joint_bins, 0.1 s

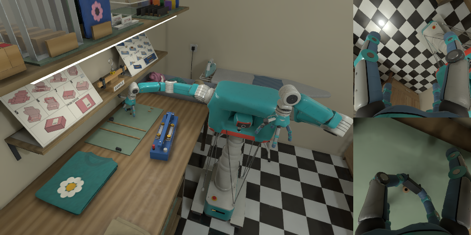R joints -45 63 58 80 -120 86 -18, 67 -844 868, -3 -33 -94, -90 42 -12, 27, tips 0 -19 121, 76 0 121, 0 21 122, -79 0 120. L joints 107 47 -53 93 -66 115 -11, 398 131 1164, 1 0 -100, 0 -100 0, 126, tips 0 73 123, 73 0 123, 0 -73 123, -73 0 123. Torso joints 381. Base. Camera 1241 -85 1773, -78 -24 -58, -32 95 4

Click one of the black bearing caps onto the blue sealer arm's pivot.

124 128 133 144 128 135 138 26 128 128 128 128 128 128 128 128 128 128 128 128 128 128 128 128 128 128 128 255 128 128 128 128 128 128 128 128 128 128 128 128 128 128 128 128
